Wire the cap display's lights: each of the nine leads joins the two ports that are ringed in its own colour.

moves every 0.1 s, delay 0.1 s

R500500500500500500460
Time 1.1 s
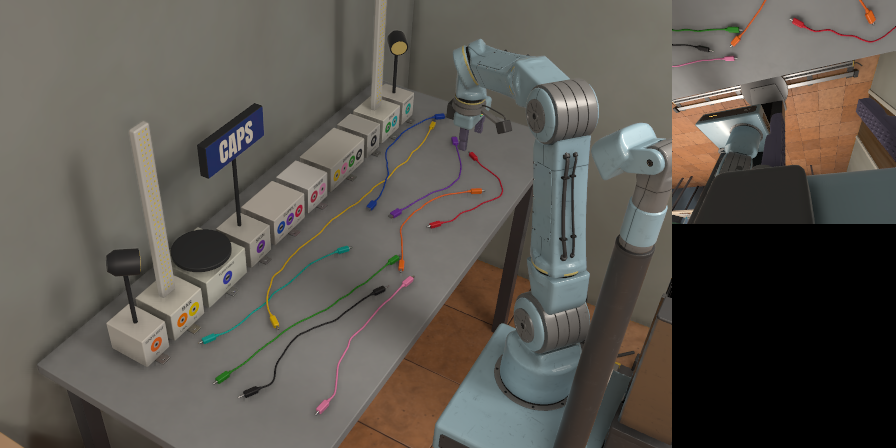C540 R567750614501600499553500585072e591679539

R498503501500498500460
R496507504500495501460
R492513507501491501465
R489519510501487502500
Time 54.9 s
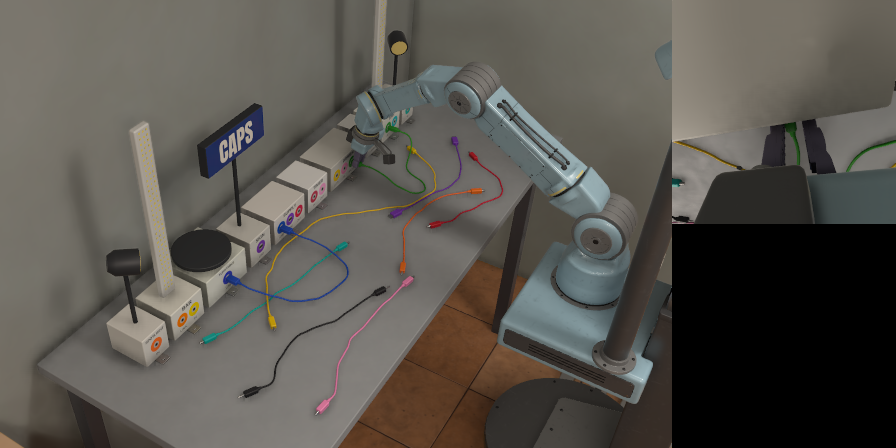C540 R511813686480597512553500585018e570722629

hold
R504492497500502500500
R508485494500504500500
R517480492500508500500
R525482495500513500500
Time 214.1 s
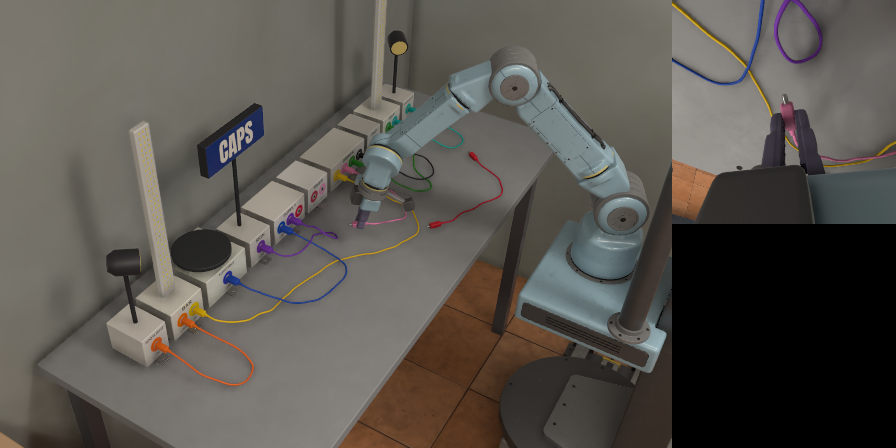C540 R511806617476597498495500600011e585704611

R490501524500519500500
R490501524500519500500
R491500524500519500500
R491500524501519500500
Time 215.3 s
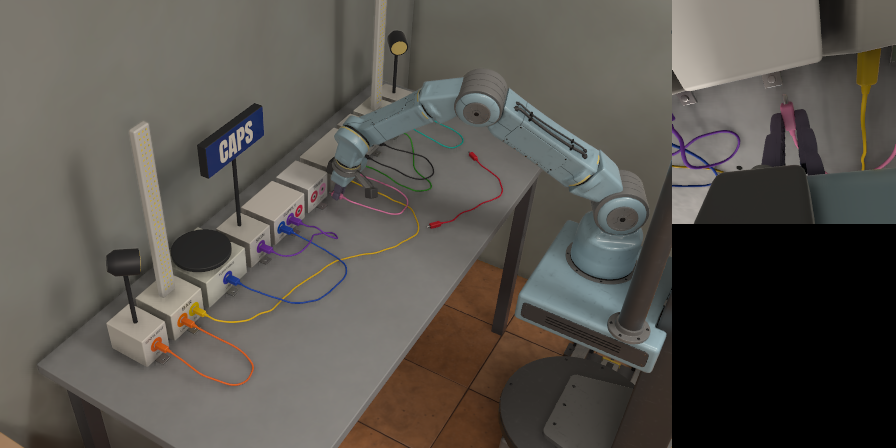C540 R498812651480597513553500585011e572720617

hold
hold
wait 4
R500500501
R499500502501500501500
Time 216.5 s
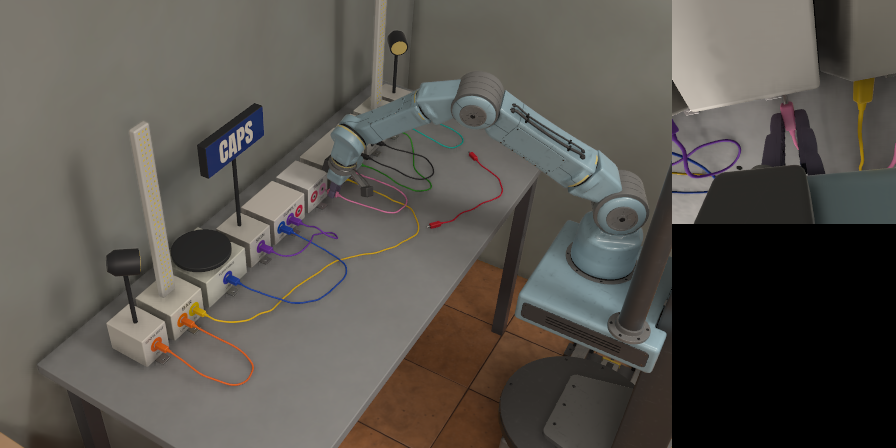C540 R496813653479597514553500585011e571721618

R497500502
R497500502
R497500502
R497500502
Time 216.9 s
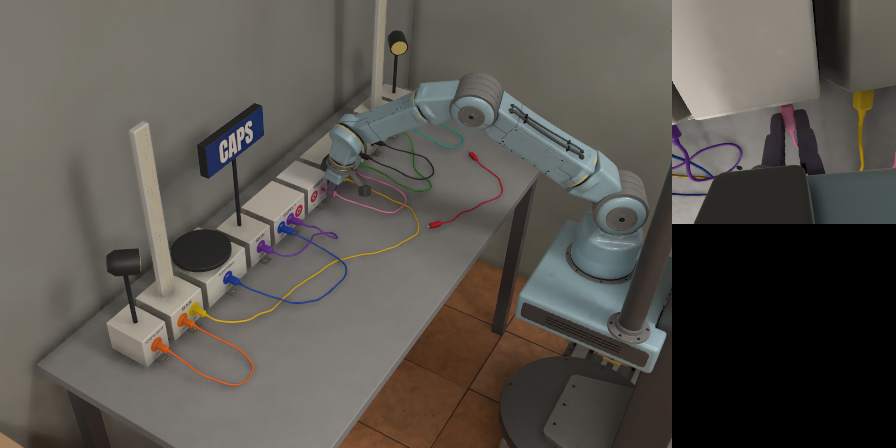C540 R494813654478597514553500585011e571723619

R496500502
R496500502
R495500503
R495500503
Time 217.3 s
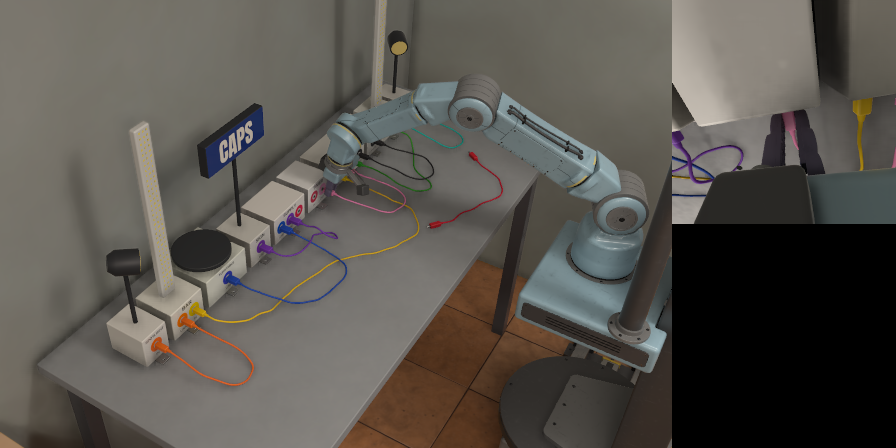C540 R493813655478597513553500585011e570724620

R494500504
R494500504
R494500504
R494500504
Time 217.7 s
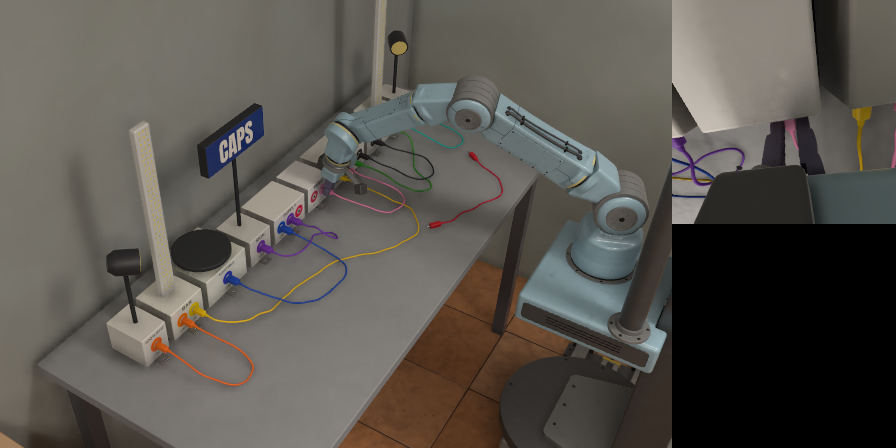C540 R492813655479597513553500585011e569725620

R493500504
hold
hold
R497500502501500501500
R500500500
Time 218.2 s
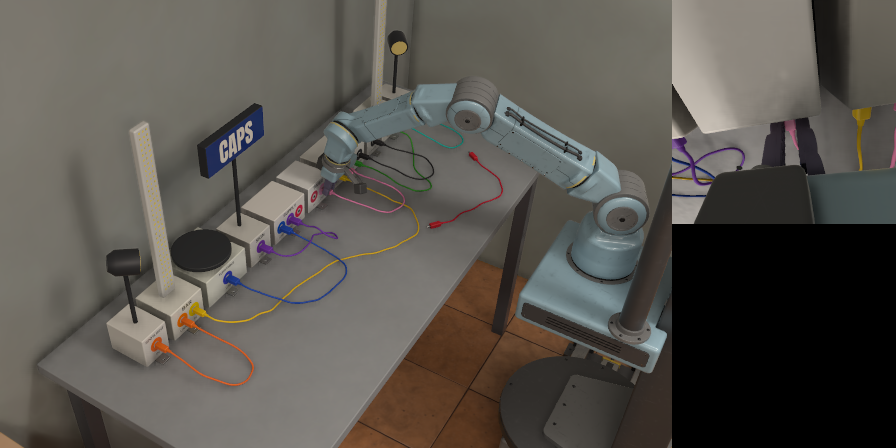C540 R492813655479597513553500585011e569726620

R501500500500500500500
hold
hold
R501500500500500500510
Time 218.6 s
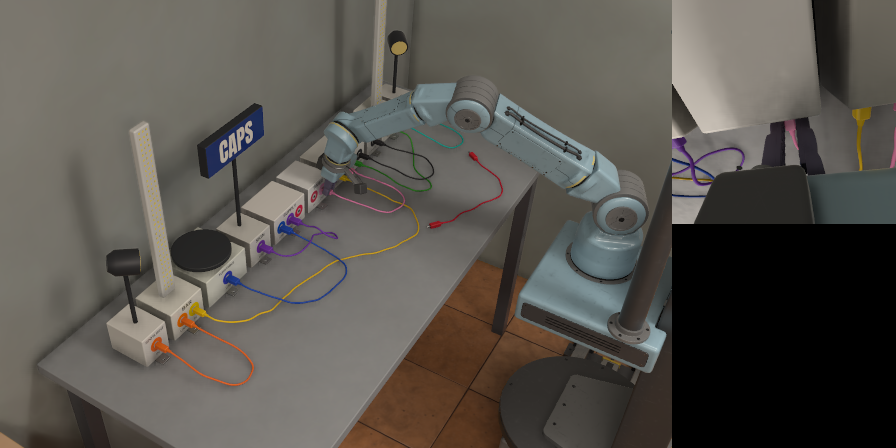C540 R492813655479597513553500585011e569725620

R501500500500500500507
hold
hold
hold
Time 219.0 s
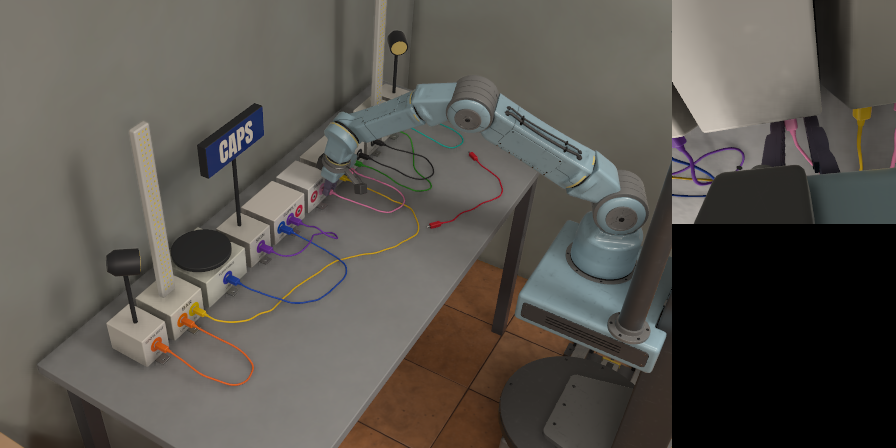C540 R492813655479597513553500585019e569725620

hold
R504492497500501500500
R510483494500502500500
R522478494500505500500e515474486
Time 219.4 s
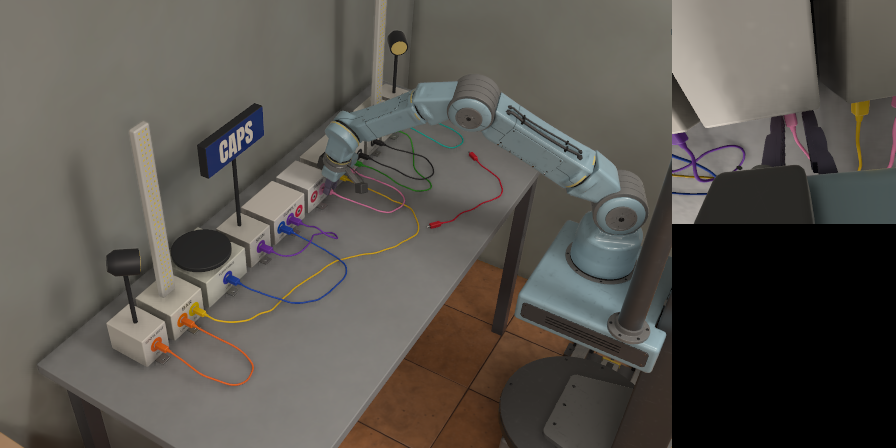C540 R493811655479597513554500584019e570724620

R533481498500508500500
R542488510500509500500
R546496522500508499500
R547501528500508499500
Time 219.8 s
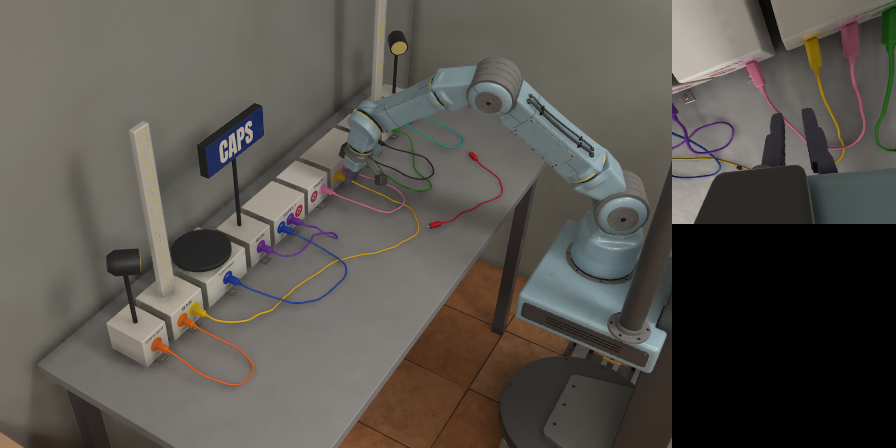C540 R509804656480597516563500578019e578711616

R545502528500507500500
R546502529500507500500
R546503529500508499500
R546503528500508499500
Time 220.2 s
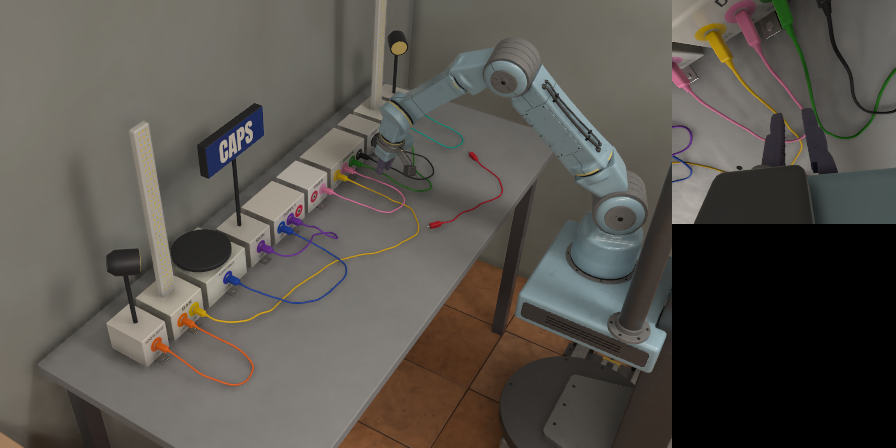C540 R531805670483597518572500569019e589702623

R546502528500507500500
R545502529500507500500
R545502528500508500500
R546503528500508500500
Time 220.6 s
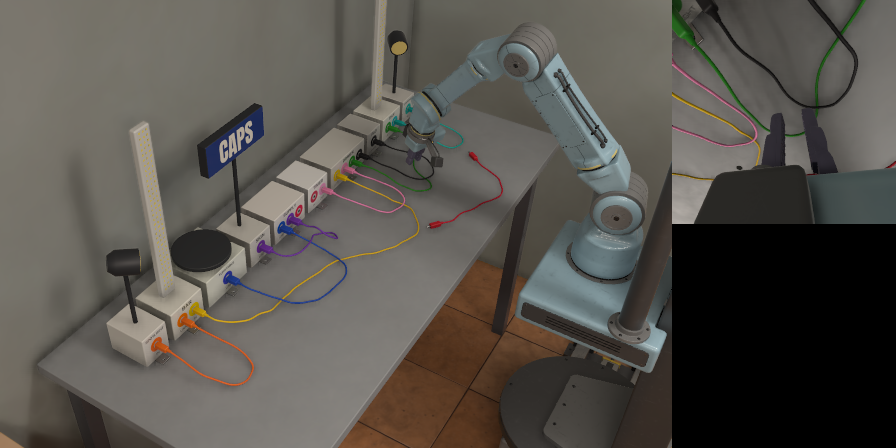C540 R551806682485597519580500560019e598697630

R546502529500507500500
R545503529500507499500
R546503528500508499500
R544505527500508500500
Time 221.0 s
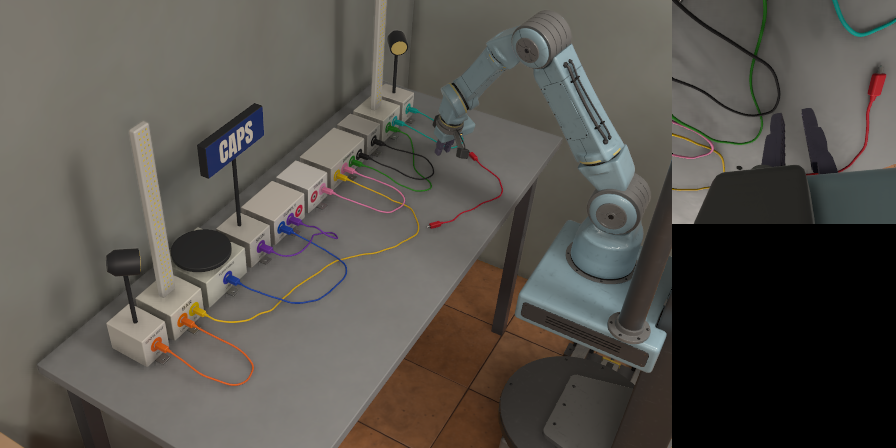C540 R571807695487597521586500551019e606695639

R542507527500508500500
R537508523500506500500
R529507518500505500500
R521506513500504500500
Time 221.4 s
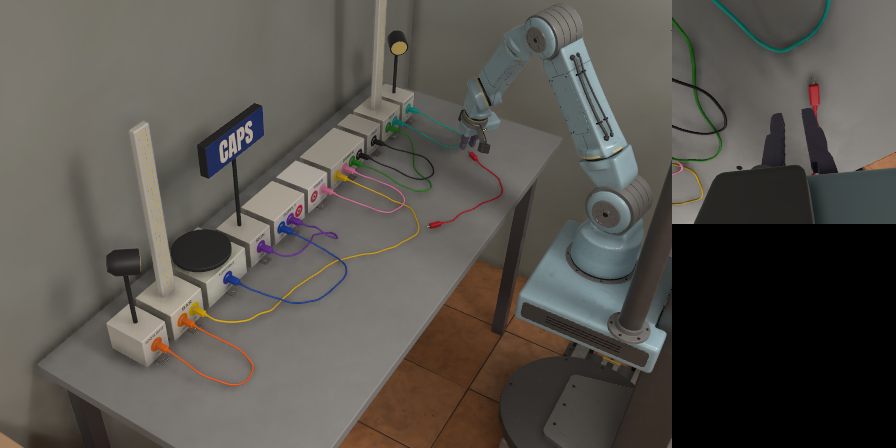C540 R586810704489597522590501543019e612695646

R514505508500503499500
R507502504
hold
hold
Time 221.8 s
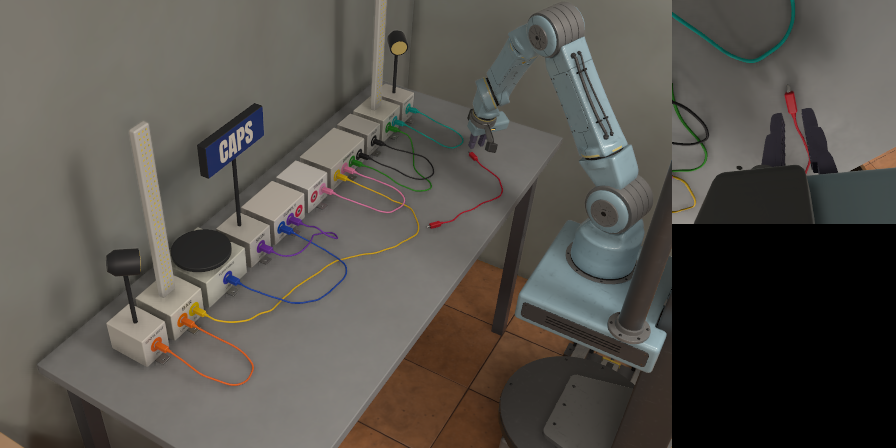C540 R591811707491597522592500540019e614696650

hold
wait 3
R500507500500500500503
R500514500499500500500
R500518500499499500500
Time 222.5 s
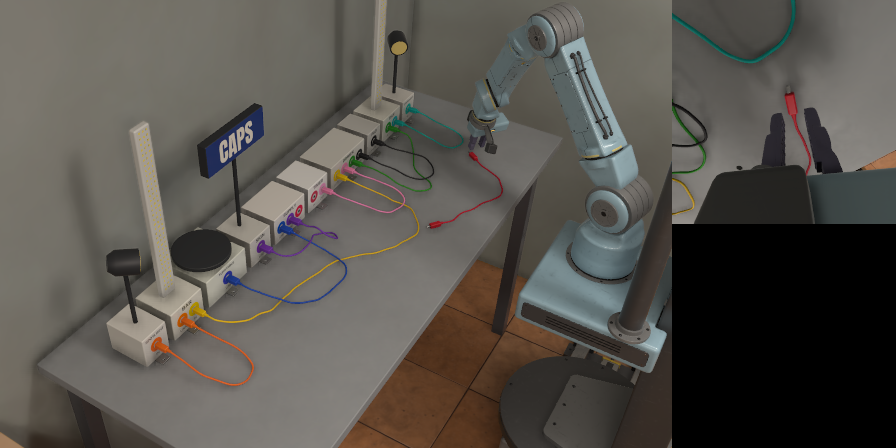C540 R591814707491597522592500540022e614697652

R500518500499499500500
R500516500
R500511500
R500505499
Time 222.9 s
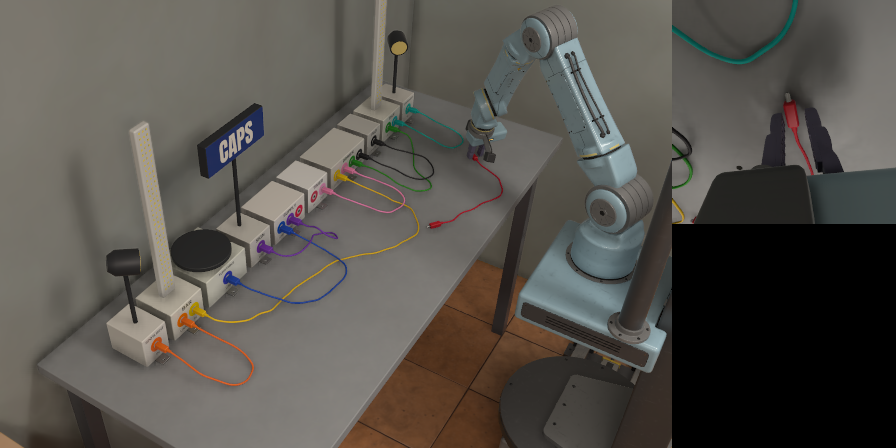C540 R591820707490597521591500541022e613701656

hold
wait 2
R500500501500500500478
hold
R500500500
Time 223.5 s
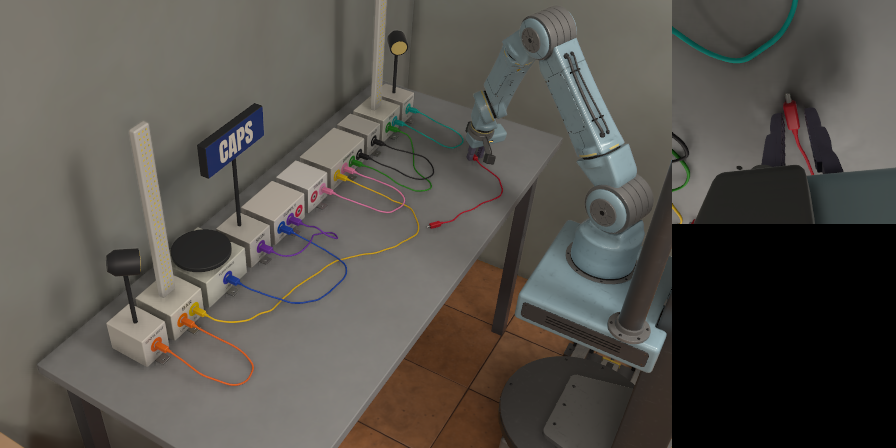C540 R591821707490597521591500541014e613701657

hold
hold
hold
hold
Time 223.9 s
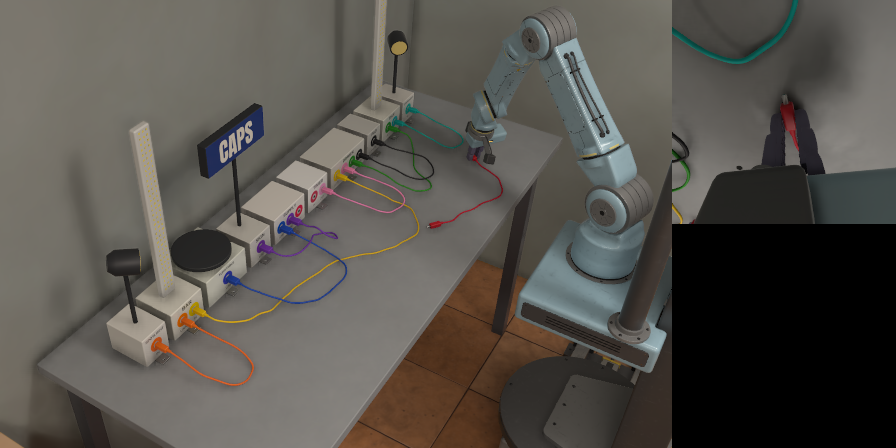C540 R591821707490597521591500541012e612701657

hold
R498491498
R493482494500499500500
R483476485500496500500
R473475478500493500500
